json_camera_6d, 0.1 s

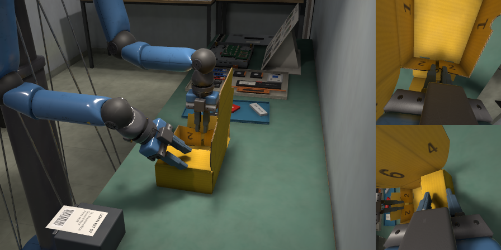R -12 87 1009, 71 52 48, -21 80 -56, 40. L 45 8 1218, 0 88 47, -97 -12 23, 15. Base. Camera 657, -2 -88 -47
{"right": {"position": [-0.012, 0.087, 1.009], "rotation": [0.676, -0.295, -0.675, -0.206, 0.804, -0.558], "gripper": 0.040}, "left": {"position": [0.045, 0.008, 1.218], "rotation": [-0.259, 0.452, -0.854, -0.966, -0.123, 0.228], "gripper": 0.015}, "base": [0.000, 0.000, 0.000]}

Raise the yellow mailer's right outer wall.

{"right": {"position": [-0.009, 0.112, 1.028], "rotation": [0.711, -0.294, -0.639, -0.222, 0.768, -0.601], "gripper": 0.044}, "left": {"position": [0.047, 0.016, 1.222], "rotation": [-0.259, 0.454, -0.852, -0.966, -0.135, 0.221], "gripper": 0.017}, "base": [0.000, 0.000, 0.000]}
